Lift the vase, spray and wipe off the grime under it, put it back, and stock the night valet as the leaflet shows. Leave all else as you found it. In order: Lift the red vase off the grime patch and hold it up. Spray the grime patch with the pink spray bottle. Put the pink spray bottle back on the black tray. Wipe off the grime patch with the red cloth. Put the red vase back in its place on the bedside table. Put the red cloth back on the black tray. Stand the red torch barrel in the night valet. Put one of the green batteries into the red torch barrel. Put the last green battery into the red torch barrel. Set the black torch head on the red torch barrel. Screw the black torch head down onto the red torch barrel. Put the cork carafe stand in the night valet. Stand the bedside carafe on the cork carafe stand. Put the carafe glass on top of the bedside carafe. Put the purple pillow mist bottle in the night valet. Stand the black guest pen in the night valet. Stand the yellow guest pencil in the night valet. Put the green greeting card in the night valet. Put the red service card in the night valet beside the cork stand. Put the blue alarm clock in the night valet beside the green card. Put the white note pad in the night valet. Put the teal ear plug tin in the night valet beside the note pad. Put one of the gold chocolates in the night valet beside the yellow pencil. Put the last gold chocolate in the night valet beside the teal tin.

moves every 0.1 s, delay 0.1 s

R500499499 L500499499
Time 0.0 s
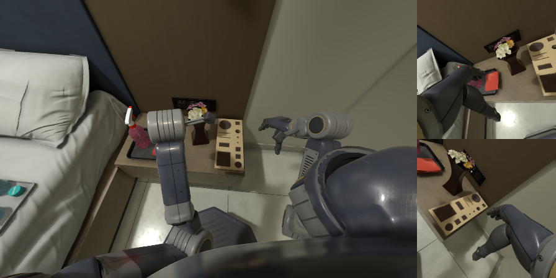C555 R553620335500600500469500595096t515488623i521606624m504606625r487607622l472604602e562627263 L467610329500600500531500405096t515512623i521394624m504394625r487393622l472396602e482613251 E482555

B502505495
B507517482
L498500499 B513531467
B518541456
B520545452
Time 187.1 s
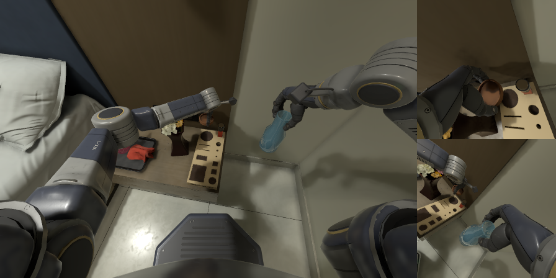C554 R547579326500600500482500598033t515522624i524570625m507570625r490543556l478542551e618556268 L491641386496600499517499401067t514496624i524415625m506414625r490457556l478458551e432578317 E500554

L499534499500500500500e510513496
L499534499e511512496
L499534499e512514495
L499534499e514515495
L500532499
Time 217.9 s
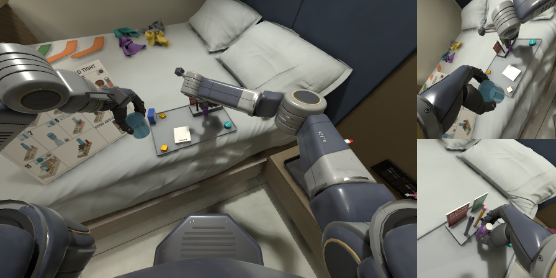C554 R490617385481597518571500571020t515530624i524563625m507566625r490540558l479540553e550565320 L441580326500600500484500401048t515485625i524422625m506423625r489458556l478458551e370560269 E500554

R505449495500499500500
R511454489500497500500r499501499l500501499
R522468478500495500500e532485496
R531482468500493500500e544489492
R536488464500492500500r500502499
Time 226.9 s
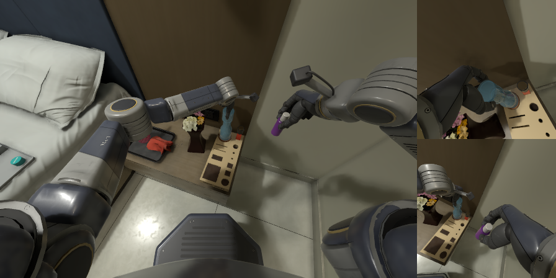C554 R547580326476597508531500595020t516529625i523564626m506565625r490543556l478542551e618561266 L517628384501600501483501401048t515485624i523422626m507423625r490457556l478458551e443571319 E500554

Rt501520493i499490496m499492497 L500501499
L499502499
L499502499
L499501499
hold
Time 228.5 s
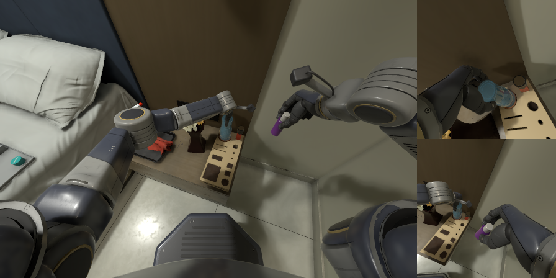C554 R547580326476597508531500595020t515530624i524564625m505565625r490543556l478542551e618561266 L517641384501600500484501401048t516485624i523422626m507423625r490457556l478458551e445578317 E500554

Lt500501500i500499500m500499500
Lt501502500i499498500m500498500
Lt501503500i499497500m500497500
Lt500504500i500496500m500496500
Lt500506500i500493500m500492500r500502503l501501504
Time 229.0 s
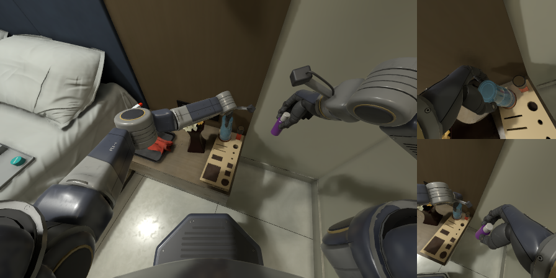C554 R547580326476597508531500595020t515530624i524564625m505565625r490543556l478542551e618561266 L518642384501600501484501401054t516489625i523419626m507420626r490457556l478458551e445578317 E500554

Lt499504500r500501503l500501503
Lr500502507l501502506
Li501499500m499499500r500500504l500500503
L499496499r500500504l500500503e499495501
L496477497r500500502l500500502e493487504
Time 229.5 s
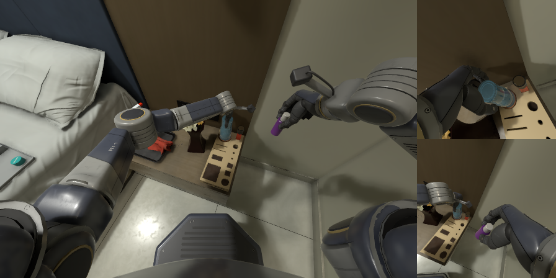C554 R547580326476597508531500595020t515530624i524564625m505565625r490543556l478542551e618561266 L517641384501600501484501401065t515493625i523413626m506413626r490459562l478460556e445578317 E500554

R499502501500501500500 L491459493r500500502e483482505
R496519509500504501500 L480459484r500500502e469485503
R493537519500508502500 L468468475499499500500t500499500l501500501e459488500
R491545523500509502500 L462474472r500501501
R492546524500509502500 L461475471500499500500
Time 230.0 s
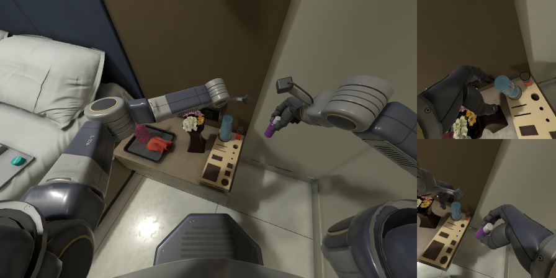C554 R545591332474596509539501592020t515530624i524564625m505565625r490543556l478542551e617565269 L507623376502600501485501401065t515493625i524413626m506413626r490459565l478460558e431570318 E500554

R492546524500510502500e489524516 L462475470500499501500r500501501l500501501
R492546523500510503500e487523515 L462475470499499501500
R492546523500510503500e485524515 L462475470
R492546524500510502500e484525515 L461476471499499500500e462489483
R492546524500510502500e482525514 L461476471499498500500l501500500e464488480
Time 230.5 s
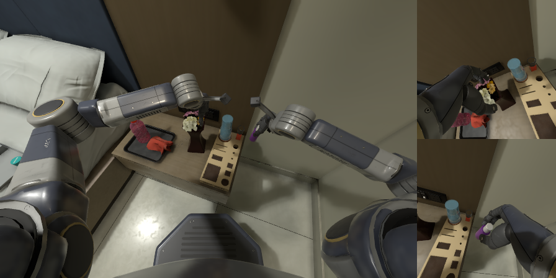C554 R541617345471595513554505584020t515530624i524564625m505565625r490543556l478542551e610578277 L486610360501600501486501401064t515493625i524413626m506413626r490460566l478461560e408566312 E500554

R492545524500510502500e481525513 L462475470e465489478
R492545524501510502500e479524513 L462475470499499501500e466490476
R493546523501510502500e478523512 L462475471e468491472
R493546523500510503500e477522511 L462475471499499500500e469491469
R493545523500510503500e475521511 L462474471
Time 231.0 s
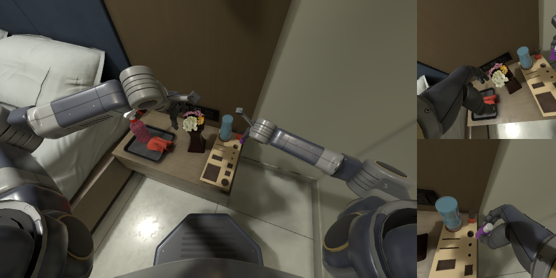C554 R537643359470594518568508573020t515530624i524564625m505565625r490543556l478542551e600591284 L465596344501600501489501401064t515493625i524413626m506413626r490460566l479461559e388560298 E500554

R494543519500508502500e477518509 L462474471500499500500
R496538513500505501500e481515505 L462475471
R499524506e489509502 L462475471499499500500
R500509502501501500500 L465476472499499501500
R501501500501501500500 L479485482
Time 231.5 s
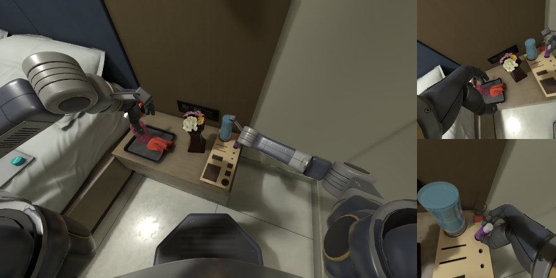C554 R534662366469593520575510565020t515530624i524564625m505565625r490543556l478542551e589600288 L444583328500600501491501400064t515493625i524413626m506413626r490460566l479461559e373557276 E500554

hold
R501500500
hold
L500499499
hold
hold
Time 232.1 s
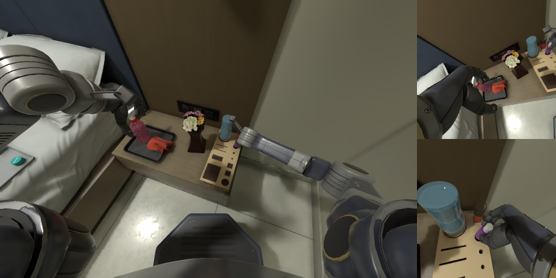C554 R535662367470593521575510565020t515530624i524564625m505565625r490543556l478542551e589600288 L440580326500600500491500400064t515493625i524413626m506413626r490460566l479461559e370557270 E500554

hold
hold
hold
R499499500 L501499500
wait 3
R499502500498500500500i498489497m501491496
R498505500497500500500
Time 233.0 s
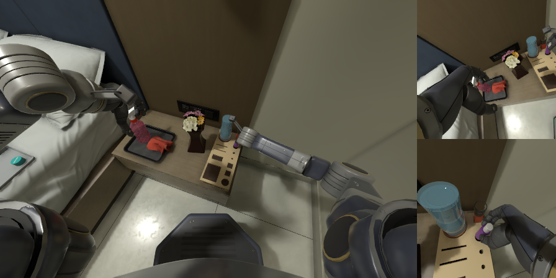C554 R534662367470593521575510565020t515530624i524564625m505565625r490543556l478542551e589600288 L441580326500600500491500400064t515493625i524413626m506413626r490460566l479461559e370557270 E500554

R499504500
R500503499
R502501499
R503501499
R500501499500499496500
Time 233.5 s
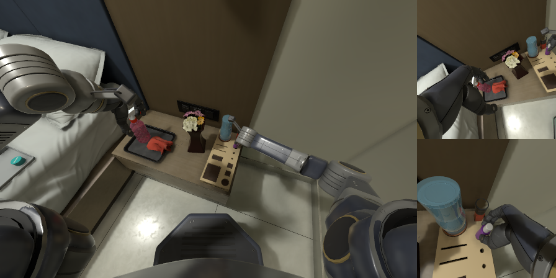C554 R534665367470593519575512565020t515530624i524564625m507566625r490543556l478542551e588601289 L441580326500600500491500400064t515493625i524413626m506413626r490460566l479461559e370557270 E500554

R496501499499499492500t503520494
R492500500499500489500 L500500499
R491501501500501488500e481495520
R494501500500500492500
hold
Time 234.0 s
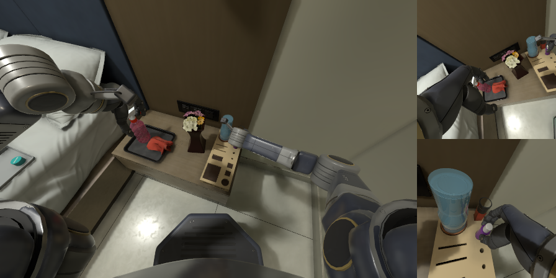C554 R532666367484597518576501565020t515529624i524564625m507566625r490543556l478542551e582599295 L441580326500600500491500400064t515493625i524413626m506413626r490460566l479461559e370557270 E500554

hold
R500506500
R500512500
R500510499
R500504499t502515496i499492498m499493498
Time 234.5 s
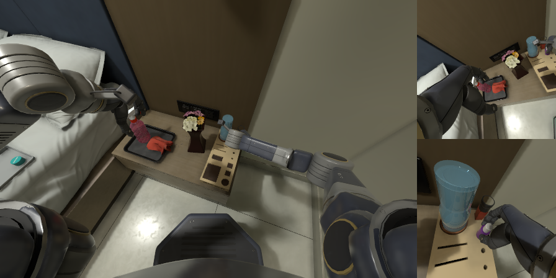C554 R532669367486598517576499565020t515529624i524564625m507565625r490543556l478542551e580600296 L441580326500600500491500400064t515493625i524413626m506413626r490460566l479461559e370557270 E500554

Rt501505499i500497499m500498499
Rt500499500i500501500m500501500
Rt500498500i500502500m501502500
Rt500497500i499503500m500503500
Rt500496500i500504500m500504500
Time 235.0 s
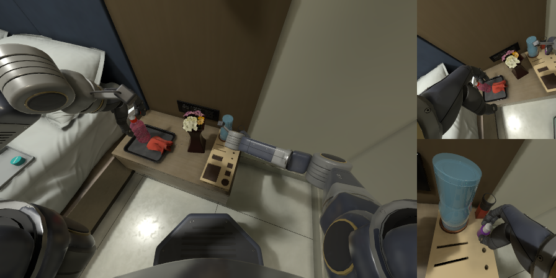C554 R532670367486598517576499565024t515527625i524565625m507567625r490543556l478542551e580601296 L441580326500600500491500400064t515493625i524413626m506413626r490460566l479461559e370557270 E500554

R500500500t500494500i500507500m500507500r500498504l500499504
Rr500499503l500499503
Rm500502501r500498507l501498506
Rr500499504l500499503
R500496499r500500504
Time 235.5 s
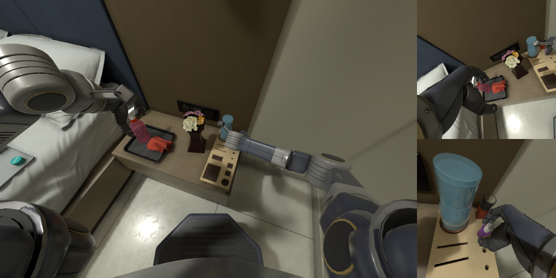C554 R532670367486598517576499565037t515521625i524573625m507574625r490542560l478540554e580601296 L441580326500600500491500400064t515493625i524413626m506413626r490460566l479461559e370557270 E500554

R500478499r500500502l500500502
R501458498r500500502e512485504
R504451492500497499500r500500502e518480503
R506452486499493498500r500500502l501500502e522481498
R508454481498490497500r500499501e524481495
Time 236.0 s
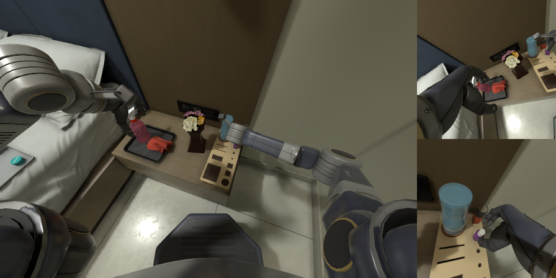C554 R532655365487598517575499566037t515521625i524573625m507573626r490541564l478539558e585595296 L441580326500600500491500400064t515493625i524413626m506413626r490460566l479461559e370557270 E500554

R509456478498488497500r500499501e525479493
R509457476497488497500e524478492
R509456476497488497500e522478491
R509456477498488497500e520477491
R509456476498488497500e519476490
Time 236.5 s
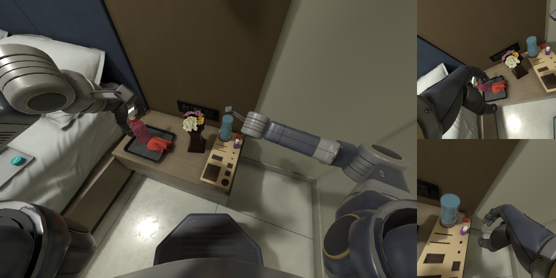C554 R537630353489599511559498581037t515521625i524573625m507573626r490540566l479539559e598584292 L441580326500600500491500400064t515493625i524413626m506413626r490460566l479461559e370557270 E500554

R509456476498488497500e518476489
R509457477498488497500e516475489
R509457477497488497500e514475489
R509456476497488497500e514476487
R509456476498488497500e511478487
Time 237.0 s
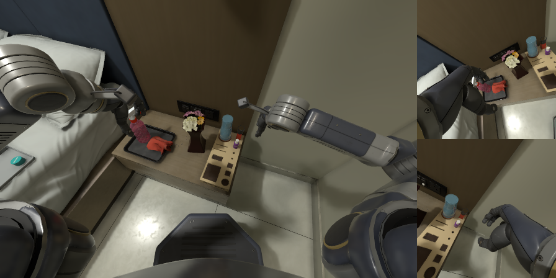C554 R542606340493600505538498592037t515521625i524573625m507573626r490540566l479539559e608570286 L441580326500600500491500400064t515493625i524413626m506413626r490460566l479461559e370557270 E500554

R508456476498488497500e512478486
R508456476498487497500e511470483
R508459478498488497500e511466481 Le500500502
R505475487498493498500e506479488
R502492496
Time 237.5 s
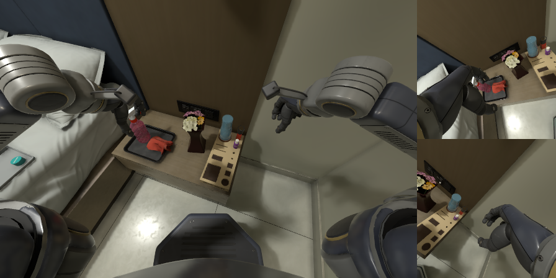C554 R547582327500600501516499599037t515521625i524573625m507573626r490540566l479539559e615555277 L441580326500600500491500400064t515493625i524413626m506413626r490460566l479461559e370557270 E500554

R500499500
hold
hold
hold
B501502502
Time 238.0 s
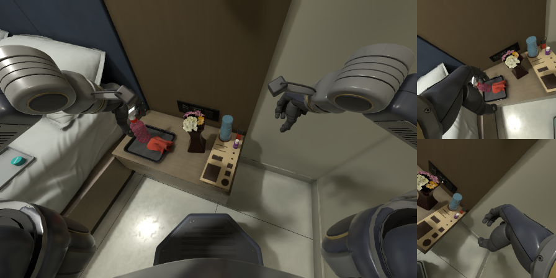C554 R547580326500600500514500599037t515521625i524573625m507573626r490540566l479539559e615553276 L441581326500600500491500400064t515493625i524413626m506413626r490460566l479461559e370557270 E500554

B502508510
B504516520
L497500500500499499500 B506525531
B508534541
L498500499 B509541550
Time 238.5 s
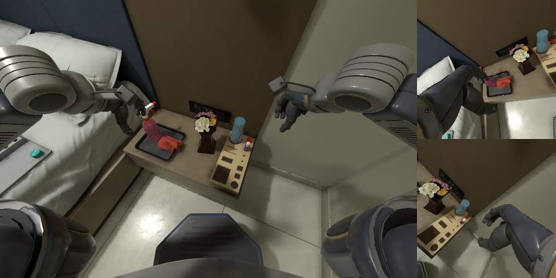C554 R547581326499600500514500599037t515521625i524573625m507573626r490540566l479539559e617553274 L440580326500600500492500400064t515493625i524413626m506413626r490460566l479461559e372557272 E500554

B510546557
B510552564
B511556569
B511559573
L499500499 B512562576
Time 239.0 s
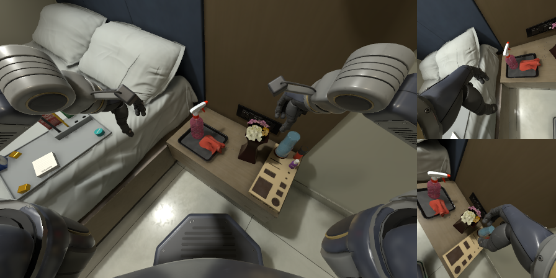C554 R547580326500600500514500599037t515521625i524573625m507573626r490540566l479539559e619553271 L440581326500600500492500400064t515493625i524413626m506413626r490460566l479461559e375557273 E500554

B512563577
B512562577
B511561575
B511558572
B511554567
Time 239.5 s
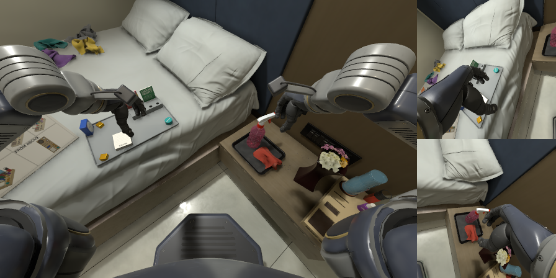C554 R547580326500600500514500599037t515521625i524573625m507573626r490540566l479539559e620553271 L441581326500600500492500400064t515493625i524413626m506413626r490460566l479461559e375557272 E500554

B510549561
B509543553
B508537545
B507529536
B505521526
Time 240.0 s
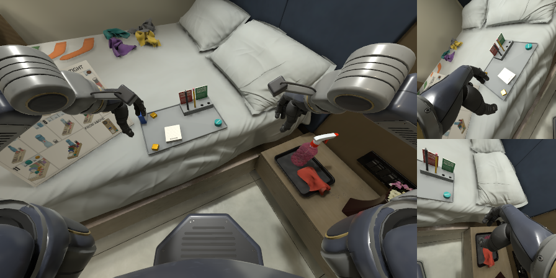C554 R548580326500600500514500599037t515521625i524573625m507573626r490540566l479539559e618553274 L441581326500600500492500400064t515493625i524413626m506413626r490460566l479461559e373557271 E500554

B503512516
hold
hold
hold
hold
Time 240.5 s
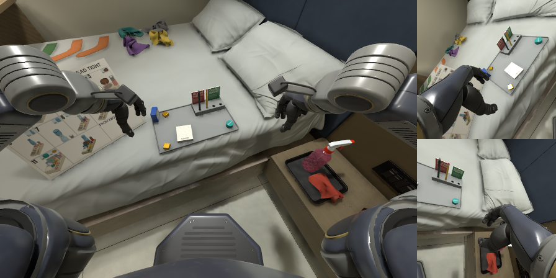C554 R547580326500600500514500599037t515521625i524573625m507573626r490540566l479539559e615553276 L441580326500600500492500400064t515493625i524413626m506413626r490460566l479461559e370557270 E500554

hold
hold
hold
Rt500502500i500499500m500498500 L502500502i500499500m500501500
Rt500506500i500495500m500494500 L511504517500499500500t500491500i500507500m500509500
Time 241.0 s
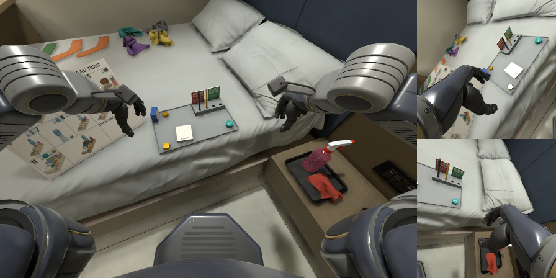C554 R547580326500600500514500599037t515521625i524573625m507573626r490540566l479539559e615553276 L441581326500600500492500400064t515493625i524413626m506413626r490460566l479461559e370557270 E500554

L522508534t500489500i500510500m500512500
Rt500505500i500494500m500494500 L527510541500499500500t500489500i500510500m500512500
Ri500497500m500498500 L527510542501498500500t500490500i500512500m500513500e523494539
Rt500505499i499497500m499496499r500500499 L526510541501498500500t500490500i500513500m500511500e525495536
Rt500503500i500497500m500498500r499500500 L526509541501498500500t500490500i500507500m500506500e528499535
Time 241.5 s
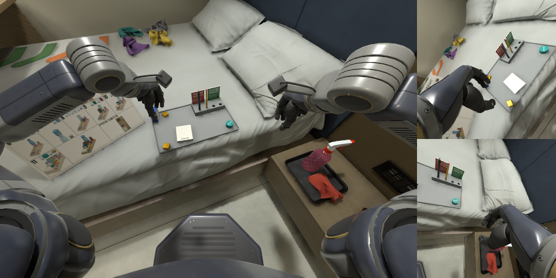C554 R547580326500600500514500599024t515527625i524566626m507566626r490540566l479539559e615553276 L453586346500600500495500400036t515479625i524427626m506430626r490460566l479461559e379555288 E500554

Rt500506498i499496499m500496498r500500499 L526510542501498500500t500496499i500506499m500503499e529500532
Rt499500500i500499500m500499500r500500501 L526510542501498500500t500500499m500502499e531501530
L526509542501498500500t500496499i499505499m500504499r500500499l500500499e533501528
Rm500501501 L526510541t500498500i500501500m500501500r501500500l500499500e535501526
L526510541501498499500t500496500i499502500m500501500r500500499l500499500
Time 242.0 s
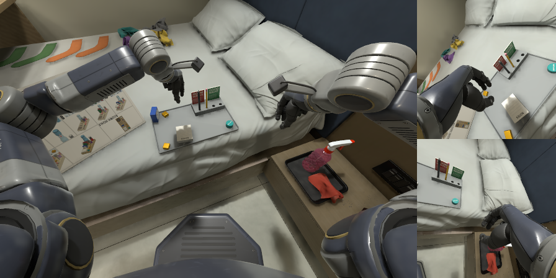C554 R547580326500600500514500599018t515530624i524564625m506563625r490540566l479539560e615553276 L467591369499600500498500400020t515472624i524436625m506437625r490460566l479461559e396554305 E500554

L526510542501498499500t501490498i499505499m500504499r500500497l500500498
L526510542500498500500t500501500i500499500m500499500r499500500l500501500
L525509539r500500501e541501517
L516506525501499500500
L506502510
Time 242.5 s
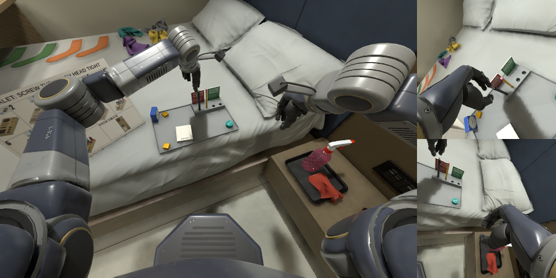C554 R547581326500600500514500599019t515530624i524564626m506564625r490540566l479539560e615553275 L482597391499600499501499400019t515470624i523436625m506436625r490460566l478461559e417556317 E500554

L501500502
L499499500
hold
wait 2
L499510499
L500521499500500499500
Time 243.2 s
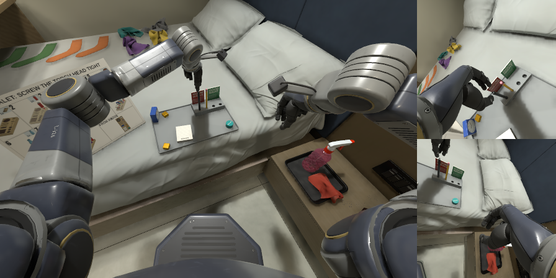C554 R547580326500600500514500599019t515530624i524564626m506564625r490540566l479539560e615553276 L482597393499600500501500400021t515471624i524435625m506436625r490460566l478461559e420556318 E500554

L499523500
L499519500
L499512499
L500505499
hold
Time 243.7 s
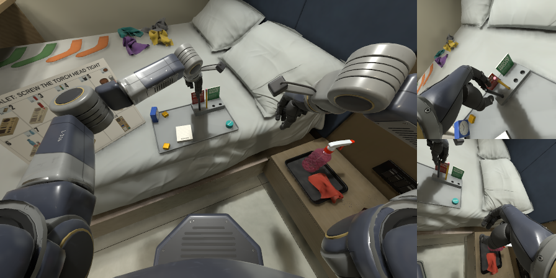C554 R547580326500600500514500599019t515530624i524564626m506564625r490540566l479539560e615553276 L482608393500600500501500400021t515471624i524435625m506436625r490460566l478461559e420562317 E500554

hold
Lt500497500i500503500m500503500
Li500504500m500504500
Lt500496500i500504500m500504500
Li500504500m500504500
Lt500497500i500504500m500504500
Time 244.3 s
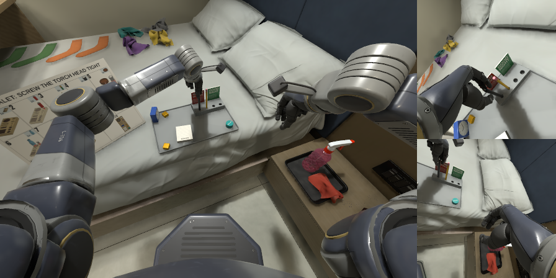C554 R547580326500600500514500599019t515530624i524564626m506564625r490540566l479539560e615553276 L482608393500600500501500400015t515469624i524439625m506439625r490460566l478461559e420562317 E500554

Li500504500m500504500
Lt500497500i500505500m500504500
Lt500497500i500505500m500504500
Li500505500m500504500
L499500499t500501500i500502500m500504500
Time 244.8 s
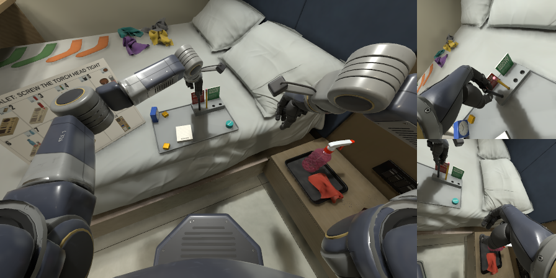C554 R547580326500600500514500599019t515530624i524564626m506564625r490540566l479539560e615553276 L482608393500600500501500400005t515465624i524445626m506445625r490460566l478461559e420562317 E500554

Lt500497499i499502499m500501499r500500499
Lt500496499i499501499m500499499r500500497l501499498
Lt500494499i499502499m500500499
Lr500500497l501500497
Lt501496499r500499498l500500498
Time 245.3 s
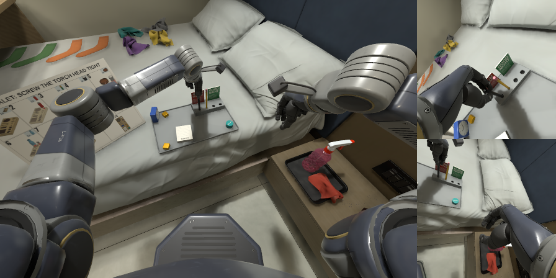C554 R547580326500600500514500599019t515530624i524564626m506564625r490540566l479539560e615553276 L482608393500600500501500400003t515464624i524446625m506446625r490460563l479461557e420562317 E500554

Lt501497499r500499498l500499498
Li500503499
L500498499
L500489499e501491501
L499478498
L494472491
R497500502 L488471482500501500500
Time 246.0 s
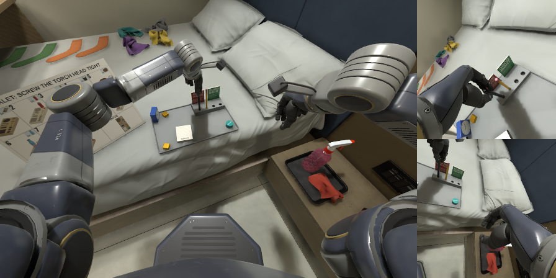C554 R547580326500600500514500599019t515530624i524564626m506564625r490540566l479539560e615553275 L482604392500600500501500400002t515464624i524446625m506446625r490459561l479460555e420559317 E500554

R486503516500498500500 L481477471
R474507531500496500500 L476486463500501500500e463495484
R468509537500495500500 L474490460500502500500e462496481
R468509538501494500500 L474490459e465499480
R469509538501494500500 L475490459499502500500e467500478
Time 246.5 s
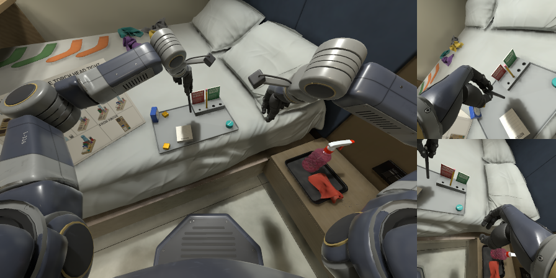C554 R538583337500600499509501600019t515530624i524564626m506564625r490540566l479539560e608553287 L472593376500600501499501400002t515464624i524446625m506446625r490459561l479460555e404555310 E500554

R469509538501495500500 L475490459e468499476
R468508538501495500500 L474490459499502500500e470499474
R468508538501495500500 L474489459e471500472
R469509538501495500500 L475490459500502500500e473501470
R469509538501495500500 L475490459e474500467
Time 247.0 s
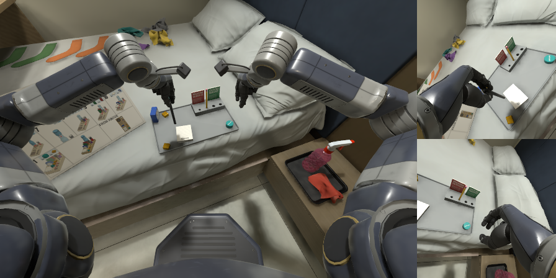C554 R521589359500600499498501600019t515530624i524564626m506564625r490540566l479539560e593553304 L458587354500600501496501400002t515464624i524446625m506446625r490459561l479460555e386554296 E500554

R469508538501495500500 L475490459499501500500e475502465
R469509538501495501500 L475489459499502500500e477504464
R469509538501495501500 L475490459499502500500e479505461
R470509538501495500500 L477491462499502500500e483506461
R470508539501495500500 L486493477
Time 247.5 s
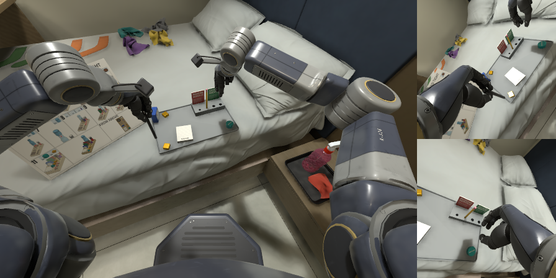C554 R503594381500600499489501599019t515530624i524564626m507564625r490540567l479539560e574555315 L444582332500600501493501400002t515464624i524446625m506446625r490459561l479460555e373556276 E500554

R472508536502495501500 L496497492
R482506524501496501500
R493502510
R498499502
hold
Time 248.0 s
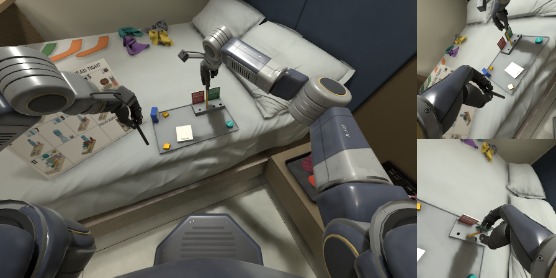C554 R491598396500600499481501598019t515530624i524564626m507564625r490540567l479539560e557557320 L440581326500600500492500400002t515464624i524446625m506446625r490459561l479460555e370557269 E500554

hold
hold
hold
hold
hold
R502499499
